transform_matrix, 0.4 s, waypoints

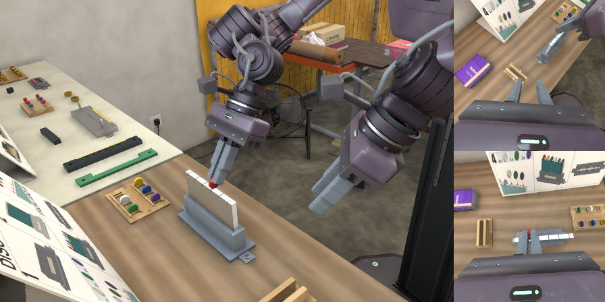R 606 -71 1015, 53 6 -84, 11 -99 0, 4. L 546 124 1058, 37 -39 -84, -74 -68 -1, 30. Base. Camera 870 437 1402, -43 -75 -51, -84 53 -7
right matrix: 0.838 0.111 0.534 0.606 0.095 -0.994 0.058 -0.071 0.537 0.002 -0.843 1.015; gripper: 0.004
left matrix: 0.568 -0.737 0.366 0.546 -0.624 -0.676 -0.392 0.124 0.536 -0.006 -0.844 1.058; gripper: 0.030
base: 0.000 0.000 0.000

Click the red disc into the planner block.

right matrix: 0.839 0.111 0.532 0.594 0.095 -0.994 0.058 -0.041 0.535 0.001 -0.845 1.008; gripper: 0.000
left matrix: 0.568 -0.737 0.367 0.546 -0.624 -0.676 -0.391 0.124 0.536 -0.007 -0.844 1.058
